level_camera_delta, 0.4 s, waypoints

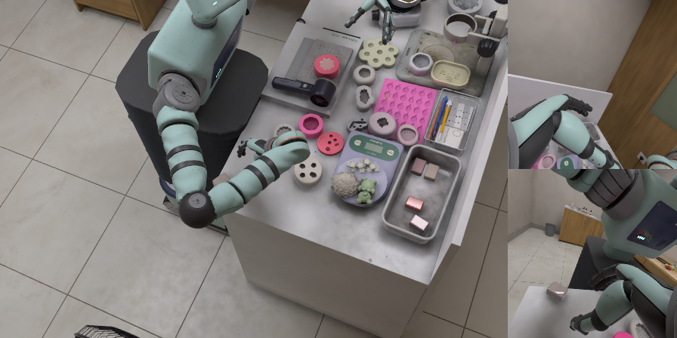R -163 1441 785, -37 91 -16, -55 -8 83, 56, tips 13 5 105, 18 74 105, 4 74 105. L 160 1151 978, -49 37 -79, -85 -2 52, 81, tips 13 10 103, 18 -89 104, 3 -89 105. Camera 1547, -9 88 47, 99 10 0

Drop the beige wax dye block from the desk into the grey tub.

R450530508500495506501t500500500i500500500m500500500 L500500500500500500500
